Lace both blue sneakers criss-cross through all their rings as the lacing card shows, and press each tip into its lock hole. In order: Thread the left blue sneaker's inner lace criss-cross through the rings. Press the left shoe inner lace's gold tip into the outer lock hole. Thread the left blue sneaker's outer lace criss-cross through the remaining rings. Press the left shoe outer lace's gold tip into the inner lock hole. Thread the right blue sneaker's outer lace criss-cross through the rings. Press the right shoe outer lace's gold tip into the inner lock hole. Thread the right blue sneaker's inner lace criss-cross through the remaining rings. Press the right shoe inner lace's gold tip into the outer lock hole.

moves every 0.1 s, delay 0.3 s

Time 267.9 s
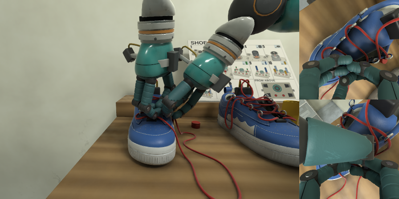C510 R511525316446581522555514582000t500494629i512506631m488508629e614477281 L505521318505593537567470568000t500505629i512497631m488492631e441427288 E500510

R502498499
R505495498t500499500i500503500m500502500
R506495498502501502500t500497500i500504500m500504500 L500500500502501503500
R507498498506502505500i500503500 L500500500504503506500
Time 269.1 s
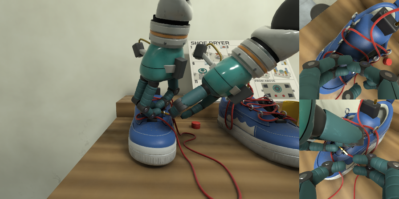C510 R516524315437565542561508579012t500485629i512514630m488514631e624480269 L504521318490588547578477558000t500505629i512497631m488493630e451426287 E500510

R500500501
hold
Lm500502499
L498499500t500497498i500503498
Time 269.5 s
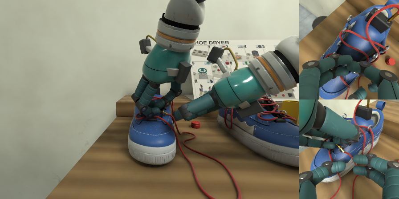C510 R517524314434554552564505577012t500485629i512514630m488514631e628485263 L504521318484583553583483553000t500505629i512497631m488493630e456426287 E500510

L496499500
L494498500
L494498500
L495497498
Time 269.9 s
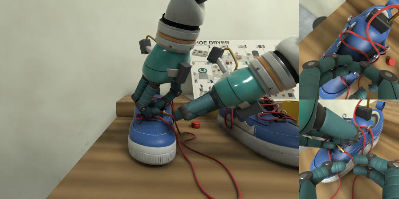C510 R517524314434554552564505577012t500485629i512514630m488514631e628485263 L504520318483583553583483553000t500505629i512497631m488493630e456426287 E500510

L497496497
L499497497
hold
L500500500
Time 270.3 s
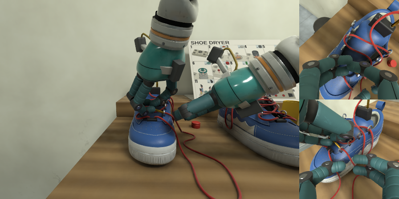C510 R517524314434554552564505577012t500485629i512514630m488514631e628485263 L501520318484583553583483553000t500505629i512497631m488493630e453425286 E500510

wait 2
L499500500
L498500499
L497500499
hold
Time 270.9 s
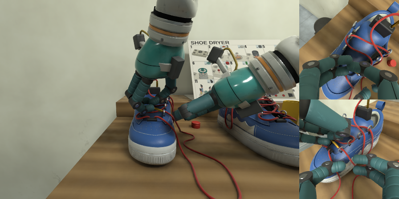C510 R517524314434554552564505577012t500485629i512514630m488514631e628485263 L501519317483583553583483553000t500505629i512497631m488493630e453424286 E500510

L497500500
L495500500
L494500500e491502503
L494499500e490504504
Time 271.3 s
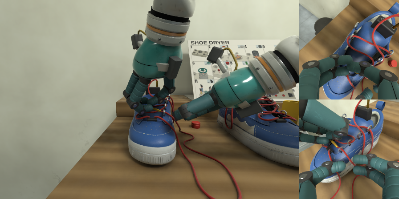C510 R517524314434554552564505577012t500485629i512514630m488514631e628485263 L500519317483583553583483553000t500505629i512497631m488493630e452424286 E500510

R498498500500501499500 L495499500498500498500e485504504
R496495500499501496500 L496497500497500496500e479504504
R494491500498500493500 L496495499495501493500e472504503
R491489500498500491500 L496494499492501491500
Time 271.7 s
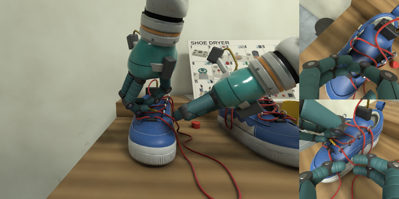C510 R517524314434554552564505577012t500485629i512514630m488514631e628485263 L498519317484583553583483553000t500505629i512497631m488493630e449425287 E500510

R490487499497500489500 L497493499490501489500
R490487499497500489500 L498493500491502489500
R493491500498499492500 L498495500494501492500
R497496500
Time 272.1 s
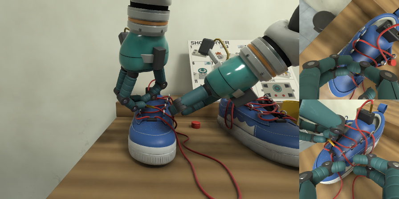C510 R515521314439561551565500576012t500485629i512514630m488514631e624483269 L496517317492588547582479553000t500505629i512497631m488493630e438427288 E500510

hold
R501500500
hold
Rt500502500i500498500m500498500
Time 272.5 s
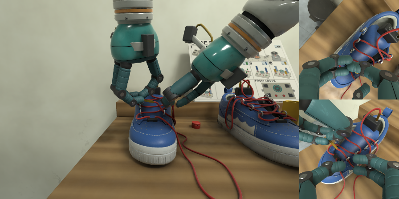C510 R512517314446569549564495577012t500485629i512514630m488514631e618479276 L496515316503592538580475554000t500505629i512497631m488493630e428428288 E500510

R493499499497499500500i500499499m500499499
R484498497492497500500t500501500i500499500m500499500
R481499498491496501500t500501500i500499500m500499500
R483500499493497501500t500502498i500498499m500498499e486497512
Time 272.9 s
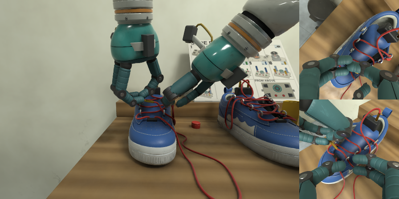C510 R512517314446569548564496577010t500486629i512514630m488513631e618479276 L496515316503592538580475554000t500505629i512497631m488493630e428428288 E500510

R487502500496498500500t500499500i500500501m500499500
R491504502t500500501i500499500
R495504502
Ri500499500
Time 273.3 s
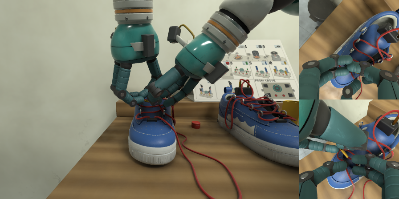C510 R504517313444573538560505580007t500488628i512512630m488512630e613478282 L496515316503592538580475554000t500505629i512497631m488493630e428428288 E500510

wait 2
Rt500505499i500495500m500495500
hold
Rt500505500i500495500m500495500
Rt500504500i500495500m500495500
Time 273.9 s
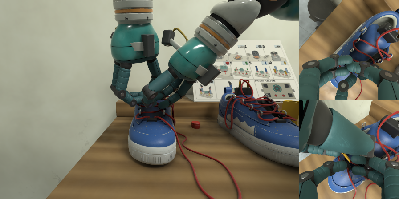C510 R503518314444574537560505580007t500487630i512512630m488512630e610479284 L496515316503592538580475554000t500505629i512497631m488493630e428428288 E500510

Rt500498500i500500499m500495500
Ri500500499m500495500
Rt500500499i500499499m500498500
Rt500503499i500497500m500500499
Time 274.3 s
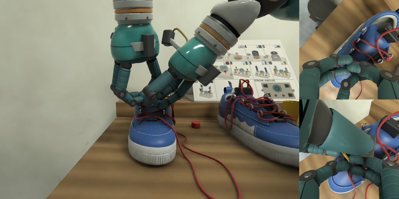C510 R503518314444574537560505580000t500492630i512507631m488506631e610479284 L496515316503592538580475554000t500505629i512497631m488493630e428428288 E500510

Rt500506498i500496499m500499499
Rt500504499i500497499m500500499
Lt500498499i500502499
Rt500503498m500499499 Lt500499500i500501500m500501500
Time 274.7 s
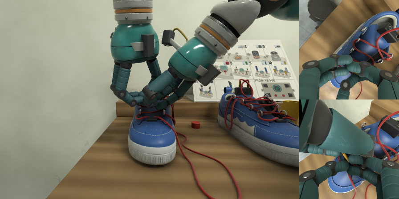C510 R503518314444574537560505580000t500491629i512507630m488503630e610479284 L496515316503592538580475554000t500505629i512497631m488493630e428428288 E500510

Lt500501500i500499500m500499500
Lt500503500i500497500m500497500
Lt500504500i500496500m500496500
Ri500496498 Lt500506500i500492500m500494500
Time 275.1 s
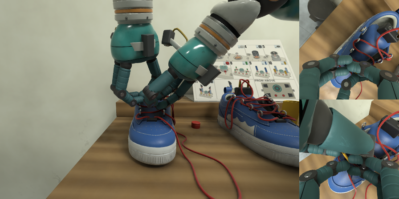C510 R503518314444574537560505580000t500493630i512507631m488503630e610479284 L496515316503592538580475554000t500505629i512497631m488493630e428428288 E500510

Rt500503498 Lt500505500m500498500
Rt500502499i500498499 Lm500499500
Lt500502500
hold
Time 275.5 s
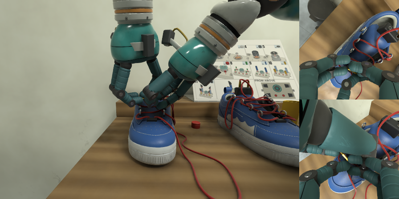C510 R503518314444574537560505580000t500493629i512506631m488503630e610479284 L496515316503592538580475554001t500509629i512493631m488489630e428428288 E500510

R502500500 L499500500t500506500i500495499m500495500
R507501501499500499500 L496500500500500499500
R509500502498500497500 L492500501501499497500i500496500
R504497504497500491500 L490500504503497492500
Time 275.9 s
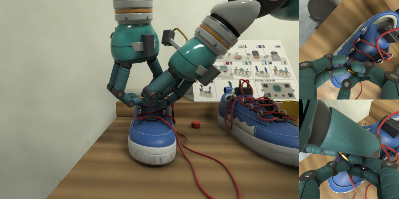C510 R503518314444574537560505580000t500493629i512506631m488503630e610479284 L496515316503592538580475554008t500513629i512488631m488488630e428428288 E500510

R498496506496500486500 L489500506505496487500
R496495507495500484500 L488501507506495485500
R496494507495500483500 L489501506506495485500e469510493
R497494507495500483500 L490500506506495485500e470511492
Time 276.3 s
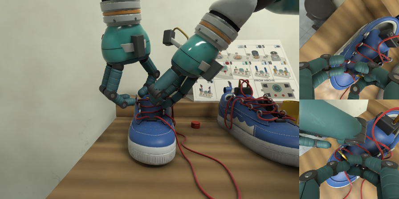C510 R505518315450580535560503580000t500493629i512506631m488503630e610476284 L493515317510591541576467556017t500518629i512484631m488483630e422429287 E500510

R497495506495500484500 L490501506506495485500
R496496506495500484500 L489502507506495485500
R496496507495499485500 L490502507506496486500
R497500507496500488500 L494505506505497490500
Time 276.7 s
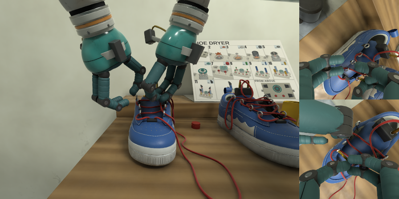C510 R504516318472592528560494580000t500493629i512506631m488503630e597469292 L488515320526582551562445557018t500518629i512483631m488483630e409434284 E500510

R499506506498500493500 L500508506503498494500
R500511506500500497500 L504512505
R501512505 L505512504e505506507
R500507503 L503507503
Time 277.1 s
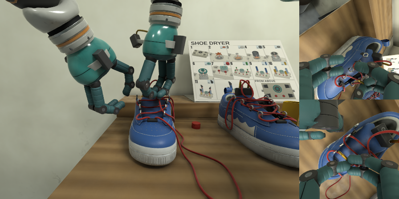C510 R503516320491597522557488581000t500493629i512506631m488503630e584464297 L485517324537572558547431555018t500518629i512483631m488483630e398442281 E500510

hold
hold
hold
R499503501498501493500
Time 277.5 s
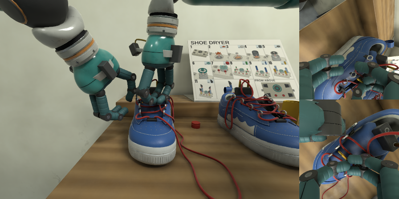C510 R503519322492597522557487581000t500493629i512506631m488503630e582466298 L487520325537572559546431555018t500518629i512483631m488483630e399446284 E500510

R498505503497503487500 L500500500500500499500
R498503502498502490500 L502501499500503495500
R499501500 L504501499500506491500t500495500i500504500m500504500
R498501499 L505500498500505493500t500494500i500505500m500505500
R495502499 L505498497i500505500
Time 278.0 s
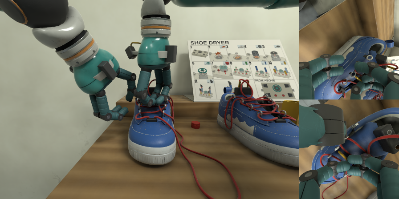C510 R503520323502598520557483580000t500493629i512506631m488503630e576465299 L487520325538571559546430555018t500518629i512483631m488483630e399446284 E500510

R493502500 L505498496t500500499i500501500m500501500
R493501500 L504500498t500498499i500502499m500502499
R494501499 L504502500t500501500m500501500
R494501499 L504502501t500498499i500503498m500503499
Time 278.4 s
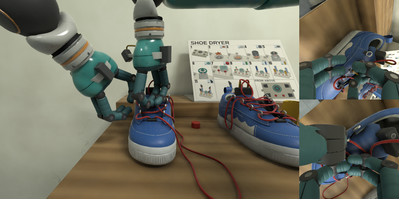C510 R502521322505598519557482580000t500493629i512506631m488503630e574465300 L489520324547568556543427552008t500513629i512488631m488487630e395449282 E500510

R496501499 L504502502t500499501i500501500m500501500
R498501499 L503502502t500498500i500501500m500501500
R499500500 L502501501t500501501i500499501m500499501
Lt500500501m500500501
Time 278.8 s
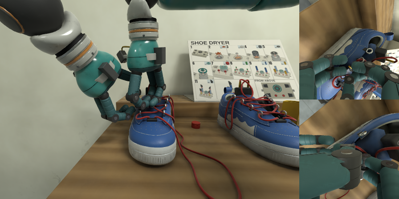C510 R499521322505598519557482580000t500493629i512506631m488503630e571465300 L491520324547568556543427552006t500513628i512489630m488489630e396450283 E500510

hold
hold
Lt500495500i500504500m500505500
hold
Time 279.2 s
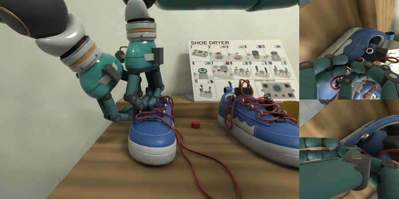C510 R499522322505598519557482580000t500493629i512506631m488503630e570465301 L492521324547568556543427552005t500512629i512489630m488489631e397450284 E500510

Lt500495500i500505500m500505500
Lt500496500i500505500m500505500
Lt500496500i500505500m500501499
Lt500502500i500505500m500500499
Lt500500499i500500499m500502499
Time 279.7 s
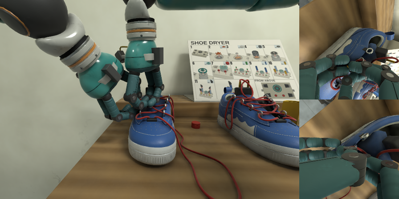C510 R499521322505598519557482580000t500493629i512506631m488503630e570465301 L492521324547568556543427552000t500507629i512493630m488493631e397450284 E500510

Lt500498497i500501498m500504498
Lt500495497i500501498m500505498
Rt500501499i500499499m500501500 Lt500496498m500504498
Rt500499500i500501500m500503501
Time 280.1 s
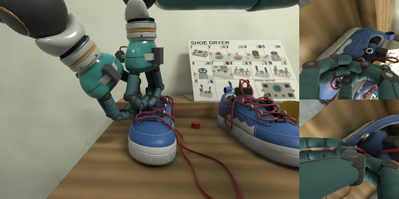C510 R499522322505598519557482580000t500493629i512506631m488503630e570465301 L492521324547568556543427552000t500507630i512497631m488494631e397450284 E500510

Rt500496500i500504500m500506501
Rt500496500i500504500m500506500
Rt500496500i500504500
hold
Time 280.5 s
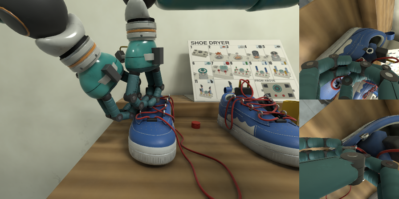C510 R499521322505598519557482580000t500493629i512506631m488504630e570465301 L492521324547568556543427552000t500506629i512496630m488494631e397450284 E500510

R502498499t500499500i500501500
R504494498
R506491498502499502500t500496500i500504500m500504500 L500499500500499502500
R507493498504498505500 L500499500500498504500e509491503
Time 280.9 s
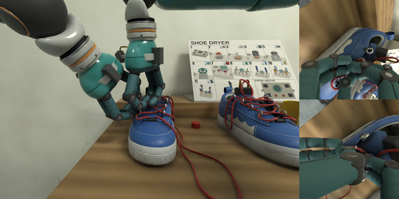C510 R499521322505598519557482580004t500489629i512510631m488510630e570465301 L492521324547568556543427552000t500506629i512496630m488494631e397450284 E500510

R509496498507496508500 L500500499500498507500
R510498499509495511500t500499500 L500500499500497509500
R510499499510494512500 L499500500500496510500
R510499499510493513500e537506487 L499500500500496510500
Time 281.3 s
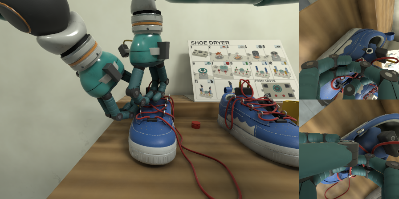C510 R501519321501598522556481580010t500486629i512513631m488512630e575464300 L492521324544569557545428553000t500505629i512496630m488494631e399448285 E500510

R510499499510493513500e537507485 L499500499500496510500
R510499499510494513500e536509483 L499499499500496510500
R510500499510494512500e536509481 L500499500500496510500
R510499500510494512500 L500499500500496510500
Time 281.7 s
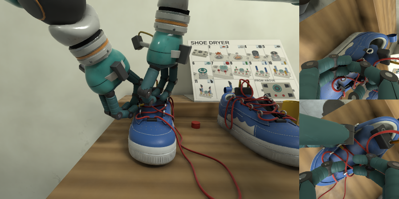C510 R504518321482592535553479582012t500485629i512514631m488514630e590466295 L491521324532574559551434555000t500505629i512496630m488494631e406444287 E500510

R508501500508495510500 L499501500500497508500
R504500500 L500500500
hold
R499500500
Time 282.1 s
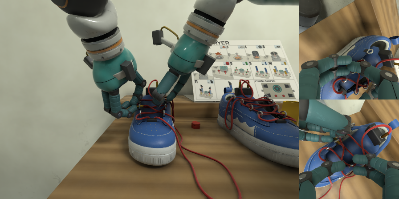C510 R508517321462580546549476584012t500485629i512514631m488514630e606470287 L490521324517578560557443558000t500505629i512496630m488494631e416439290 E500510

hold
L500500500
L498500500
L495501499
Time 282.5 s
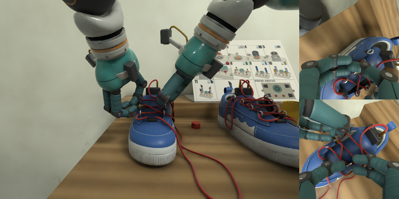C510 R509517321457577548548475584012t500485629i512514631m488514630e609472285 L490521324514578561558444559000t500505629i512496630m488495631e418439290 E500510

L494501498
L494501498
L494501498
L495500497e497497497
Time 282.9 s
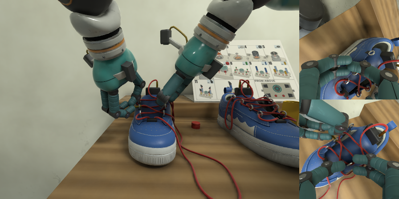C510 R509517321457577548548475584012t500485629i512514631m488514630e609472285 L489521324514578561558444559000t500505629i512496630m488495631e417439290 E500510

L496500497
hold
hold
hold
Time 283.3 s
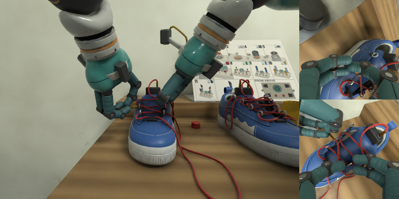C510 R509517321457577547548475584012t500485629i512514631m488514630e609472285 L487521323514578561558444559000t500505629i512496630m488495631e415438289 E500510

L499499501
L498499502
L497499502
L495500501
L494500500
L494500500
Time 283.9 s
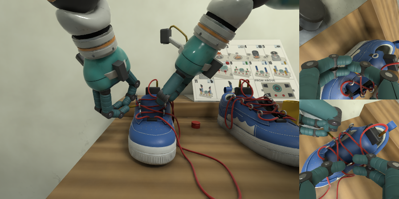C510 R509517321457577548548475584012t500485629i512514631m488514630e609472285 L486521323514578561558444559000t500505629i512496630m488495631e414438288 E500510

R497499499499501501500 L495498500498501501500
R493498499498502502500 L497496500495502502500
R488497499498503502500 L498493500493504503500
R486497499497504503500 L499490500492505504500
